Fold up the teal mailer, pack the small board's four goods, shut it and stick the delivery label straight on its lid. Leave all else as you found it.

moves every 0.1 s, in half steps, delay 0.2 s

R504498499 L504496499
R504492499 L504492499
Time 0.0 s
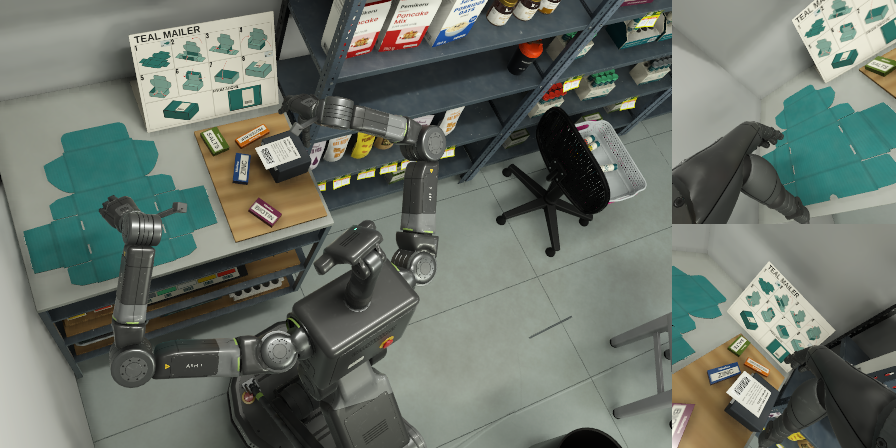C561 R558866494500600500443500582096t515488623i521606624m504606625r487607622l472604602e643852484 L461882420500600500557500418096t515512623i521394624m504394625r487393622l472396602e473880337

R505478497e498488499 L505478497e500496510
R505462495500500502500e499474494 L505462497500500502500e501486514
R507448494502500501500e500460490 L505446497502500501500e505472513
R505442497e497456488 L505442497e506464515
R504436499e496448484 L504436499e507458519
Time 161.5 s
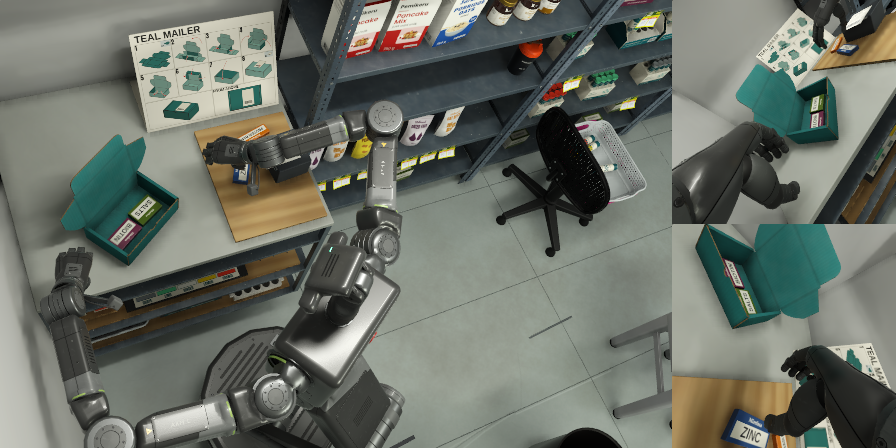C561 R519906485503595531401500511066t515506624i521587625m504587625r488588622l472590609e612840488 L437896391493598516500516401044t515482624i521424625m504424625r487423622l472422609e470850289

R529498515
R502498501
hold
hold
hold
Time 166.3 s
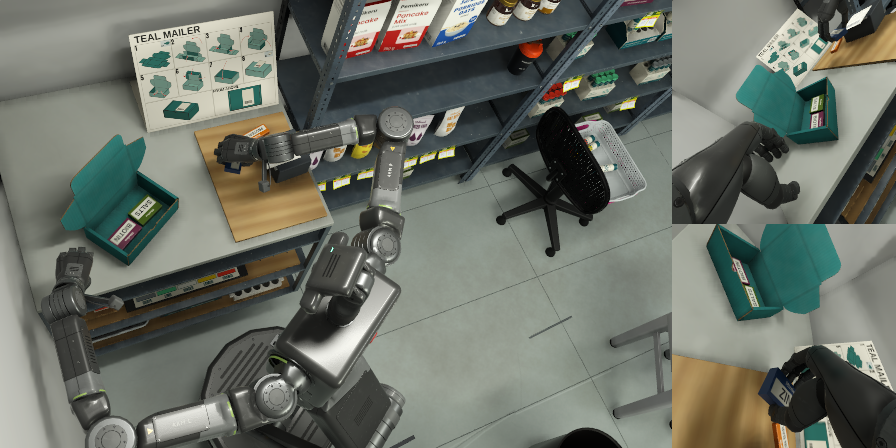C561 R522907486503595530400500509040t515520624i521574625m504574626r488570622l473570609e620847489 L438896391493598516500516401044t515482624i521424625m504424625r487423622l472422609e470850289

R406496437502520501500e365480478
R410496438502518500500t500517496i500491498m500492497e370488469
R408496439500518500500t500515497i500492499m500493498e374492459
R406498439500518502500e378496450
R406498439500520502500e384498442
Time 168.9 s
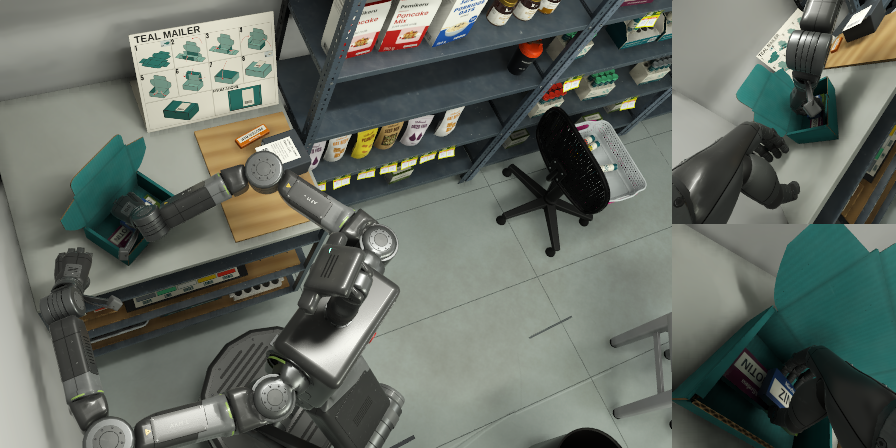C561 R458928445516595526415500552043t515517624i521575626m503575626r488570622l473570609e540857452 L437896391493598516501516401044t515482624i521424625m504424625r487423622l472422609e470850289

Rt500496500i500504500r500509500l500510500
hold
hold
hold
hold
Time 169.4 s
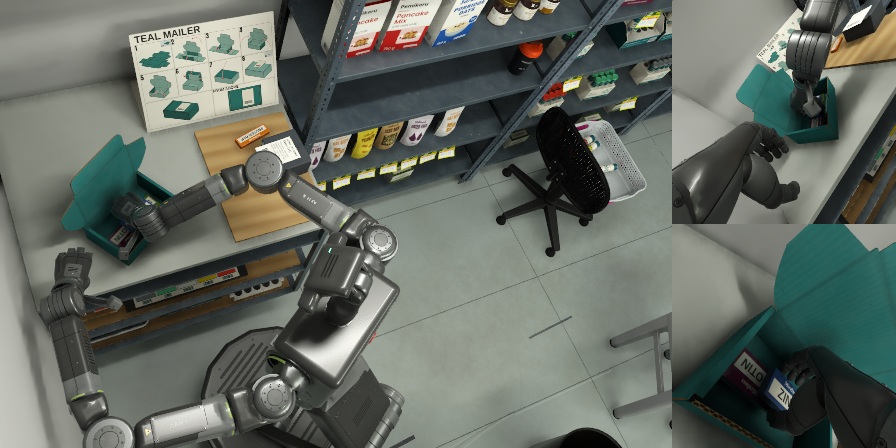C561 R458928445516595526415500552052t515513624i521580626m503580626r488578622l473580610e540857452 L437896391493598516500516401044t515482624i521424625m504424625r487423622l472422609e470850289

hold
R504486499e497486497
R504476499
R502478500t500501500
hold
hold
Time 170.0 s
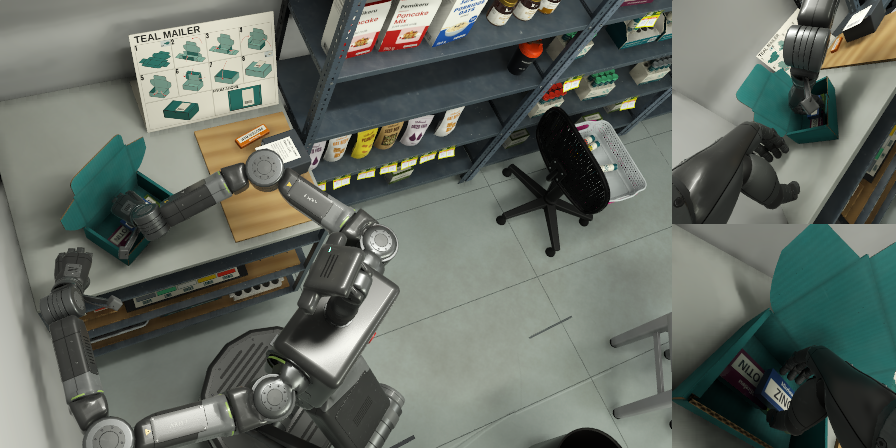C561 R458926445516595526415500552053t515513624i521580626m503581626r488581622l473582609e540855452 L437896391493598516501516401044t515482624i521424625m504424625r487423622l472422609e470850289

hold
hold
R504454501t500498500i500501500m501501500r500502500l500502500
R507414504
R519396520500502502500
R540416537500506500500e534448535 Le499502502
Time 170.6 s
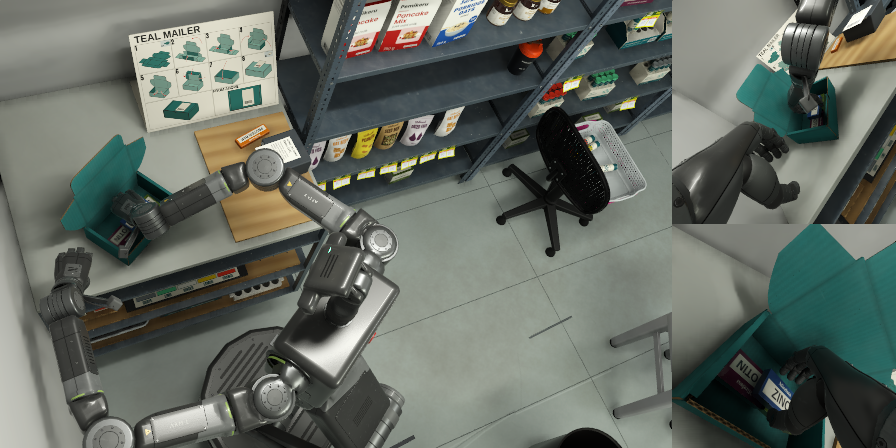C561 R458925445516595526415501552052t515514624i521580626m503581626r488581622l473582609e540853453 L437896391493598516501516401044t515482624i521424625m504424625r487423622l472422609e470850289

R558448560500508500500e548460552
R572478573500510500500e559476562
R580496581500510498500e568490565
R581498583500510498500e569492561
R581500583500510498500e572492556
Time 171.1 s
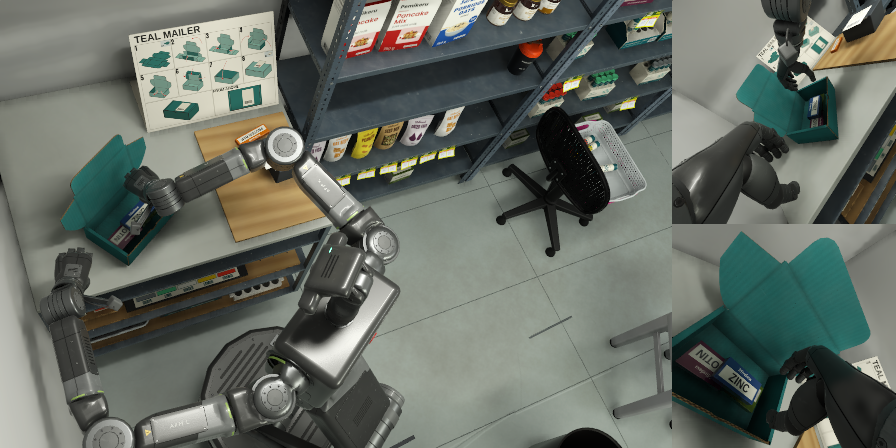C561 R468906455517595526417500556054t515512624i521581626m504582626r488583622l473584609e551842464 L437897390493598516500516401044t515482624i521424625m504424625r487423622l472422609e470850289

R578496579500510500500
R580498581500510500500
R580498581500510500500
R581498583500510500500e582500539
R580500581500510500500e581502533
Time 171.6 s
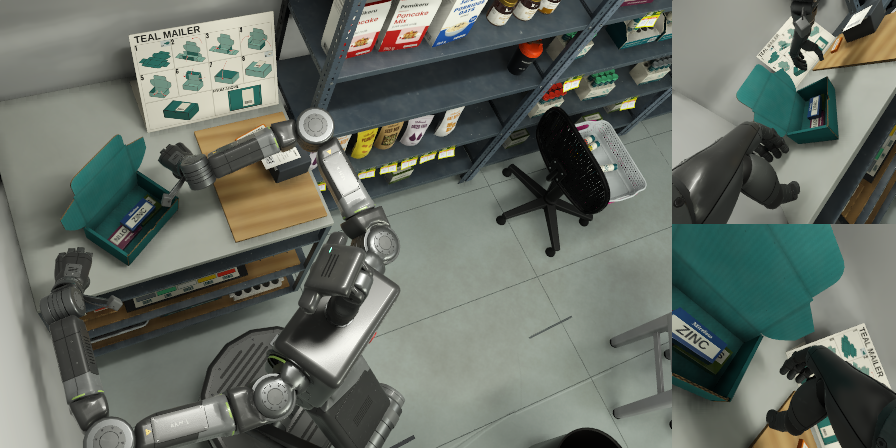C561 R487906475519595524422500563054t515512624i521581626m504582626r488583622l473584609e569841478 L437896390493598516500516401044t515482624i521424625m504424625r487423622l472422609e470850288

R580500581500510498500e582504529
R578498579500510498500e578506524
R578498579500510500500e579506519
R580498579500510500500e578508515
R580496579500510500500e577510512
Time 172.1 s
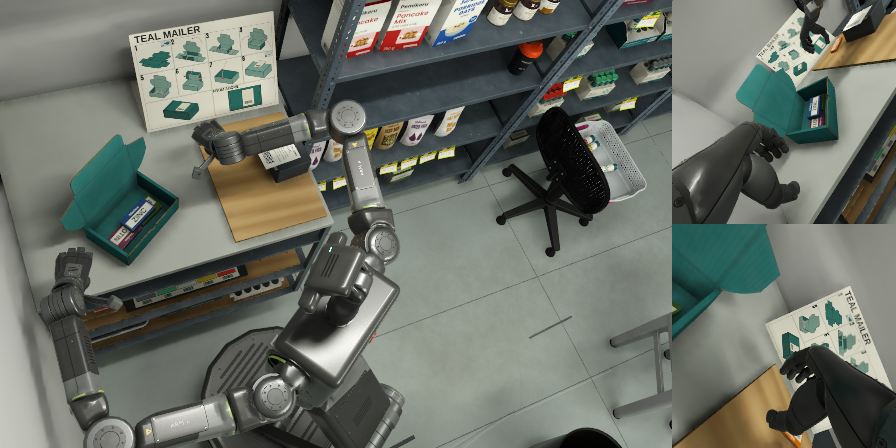C561 R507906496521595522428500569054t515512624i521581626m504582626r488583622l473584609e590842486 L437896391493598516500516401044t515482624i521424625m504424625r487423622l472422609e470851288

R578498579500510500500e576512508
R578500579502510500500e573514504
R572498575502510500500e562512501
R549496547
R521498517
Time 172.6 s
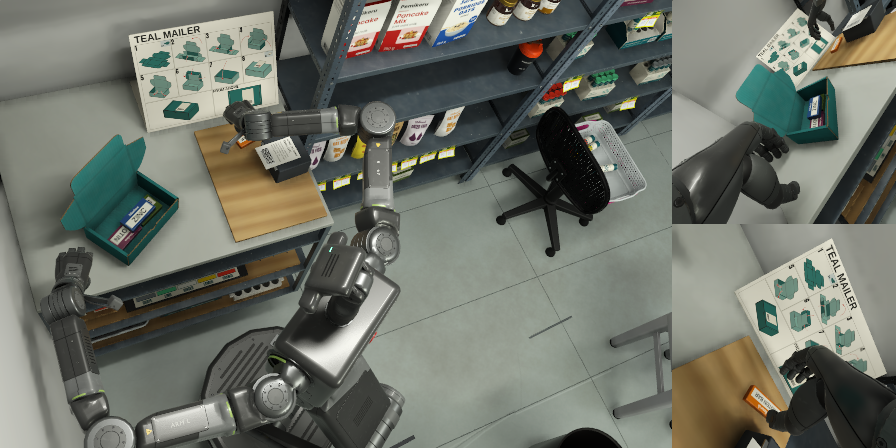C561 R527907516523595520434500575054t515512624i521581626m504582626r488583622l473584609e610844489 L437896391493598516500516401044t515482624i521424625m504424625r487423622l472422609e470851289

R502496500500500500500
hold
hold
R502544500
R504588501500502500500
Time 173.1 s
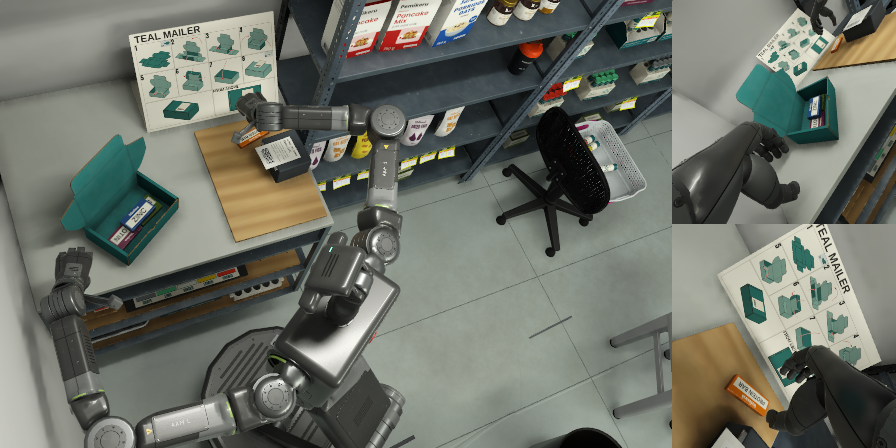C561 R533906522524595519436500577054t515512624i521581626m504582626r488583622l473584609e615845489 L437896391493598516501516401044t515482624i521424625m504424625r487423622l472422609e470851289

R504602501
R502580500
R501566498
R503556497e486516501
R501534498e490508500
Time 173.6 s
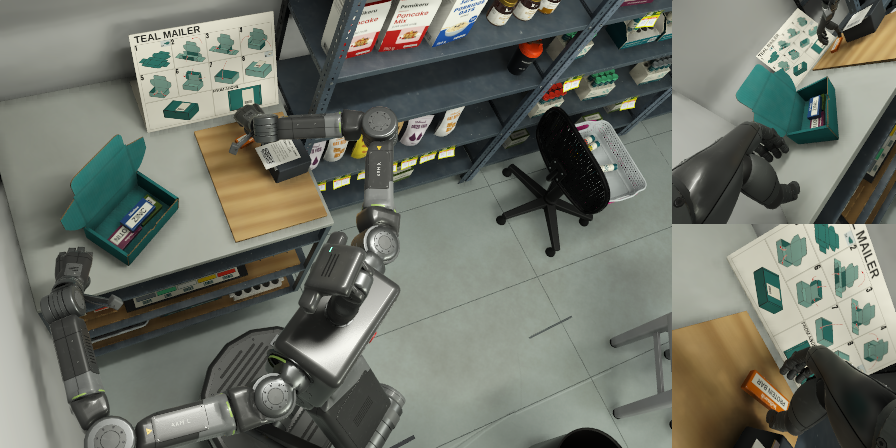C561 R533922522524595519437501578054t515512624i521581626m504582626r488583622l473584609e612851490 L437896391493598516501516401044t515482624i521424625m504424625r487423622l472422609e470851289

Re492500500
Ri500501500
hold
hold
Rt500506500i500495500m500494500r500494500l500495500
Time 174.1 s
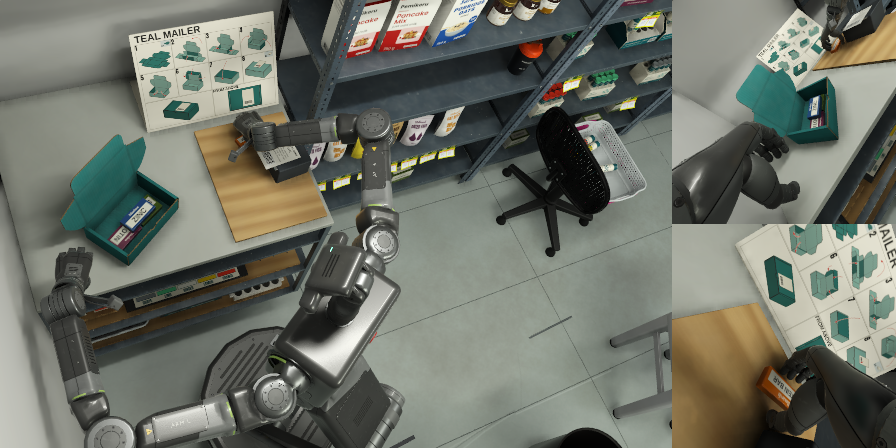C561 R533931522524595519437500578054t515512624i521581626m504582626r488583622l473584609e610853490 L437896391493598516500516401044t515482624i521424625m504424625r487423622l472422609e470851289

Rt500512500i500489500m500488500r500489500l500490500
Rt500512500i500488500m500487500r500488500l500489500
Rt500511500i501488500m500487500r500488500l500490500
Rt500510500i501487500m500494500r500489500l500489500
Rt500502499i500497499m500498498r500495500l500494500
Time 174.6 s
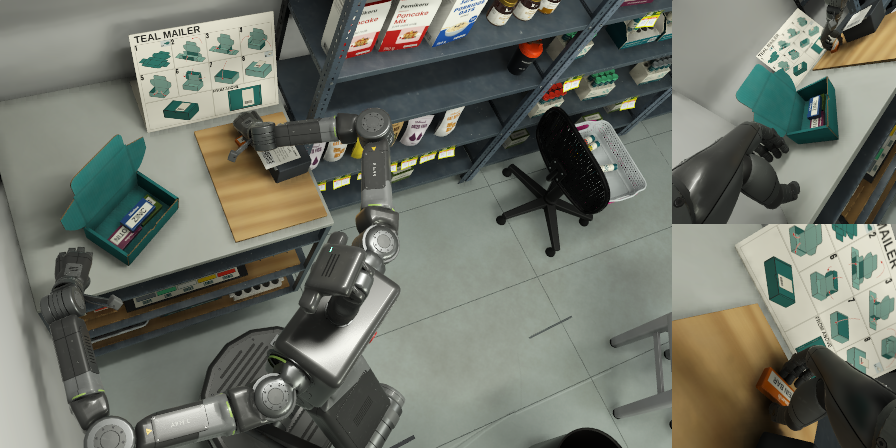C561 R533931522524595520437500578034t515522624i520573626m504570626r488572622l473574609e610853490 L437896391493598516500516401044t515482624i521424625m504424625r487423622l472422609e470851289

Rt501510497i500496498m500496497
Rt502518494i499493497m500494497r500500499
Rt502520495i500491498r500498499
Rt501520495i500489498m500491498r500497499l500498500
R504500499t500519495
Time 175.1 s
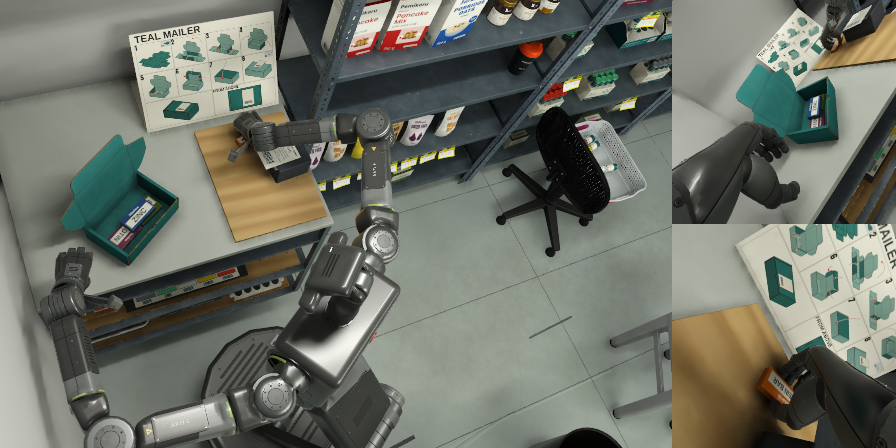C561 R533931522524595519437500577029t516525624i521570625m504569625r488565621l473567609e610853490 L437896391493598516501516401044t515482624i521424625m504424625r487423622l472422609e470851289

Ri500488497m500490497
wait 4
R504476499
R504432499
R500390500
R499374496t498513497i500493499m501493498
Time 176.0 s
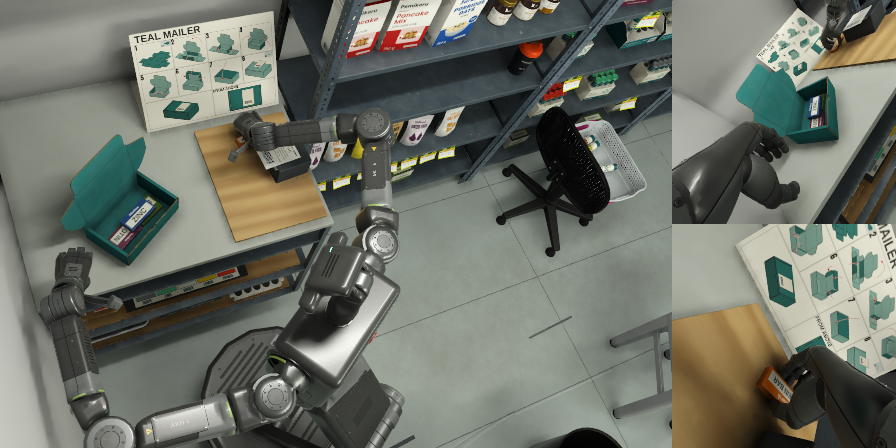C561 R533930522524595519437501578028t516525624i521569625m504569626r487564621l473565609e611853490 L437896391493598516501516401044t515482624i521424625m504424625r487423622l472422609e470851289

R484400479500498500500t498515496i500491498e499466496
R454438450500494500500t498517495m501492497e464466497
R428474425500492500500t499520494i499489497m500491497
R419492415500490498500t499514497i499493499m500493498r500498500
R418496413500490500500
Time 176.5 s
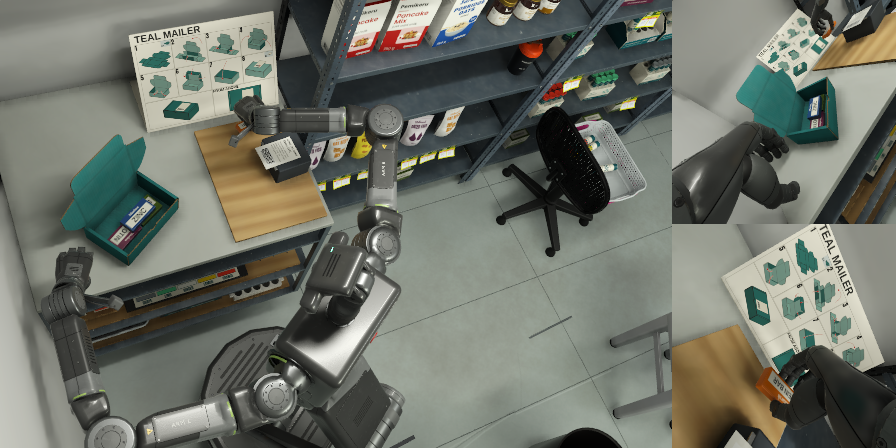C561 R531908520523595519436500577029t515525624i521569625m504569626r487564621l473565609e612845489 L438896391493598516500516401044t515482624i521424625m504424625r487423622l472422609e470851289

R420496413500488500500e414486487
R422498412500488500500i500493498e411488481
R420496413500490500500e409486475
R420498413500490500500
R418496413500490502500
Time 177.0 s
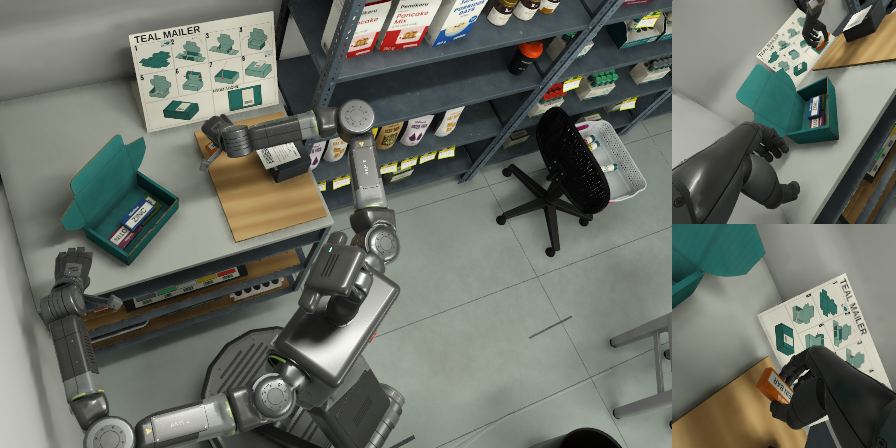C561 R509906497522595522429500570029t515524624i520569626m504568626r487564622l473565609e592842487 L437896391493598516500516401044t515482624i521424625m504424625r487423622l472422609e470851289

R420498413500488502500
R421498415500488500500e415496455
R421496415500488500500
R421496415500490502500
R423498414500490502500
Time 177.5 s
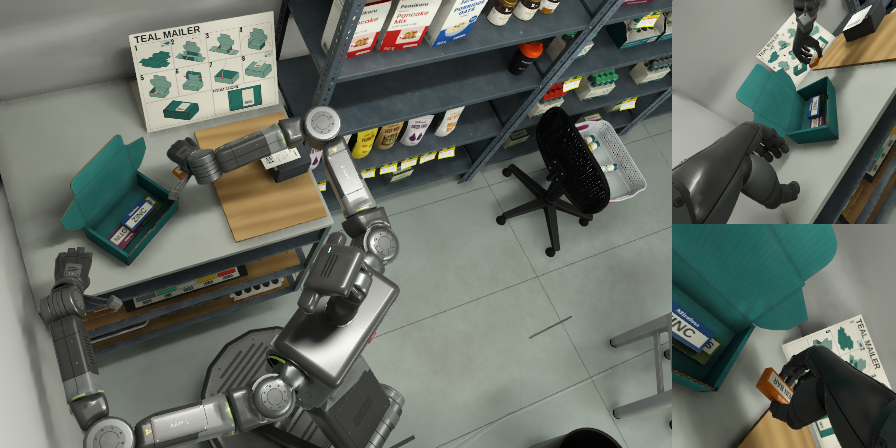C561 R488906476520595524423500563029t515524624i520569625m504568626r487564622l473565609e570841478 L437896391493598516501516401044t515482624i521424625m504424625r487423622l472422609e470851289

R423498416500490500500e424508437
R421500415500488500500e424506426
R421504417500488502500
R437530431500490502500t499517495r501497499
R460564456t499519494i500492498m501492497
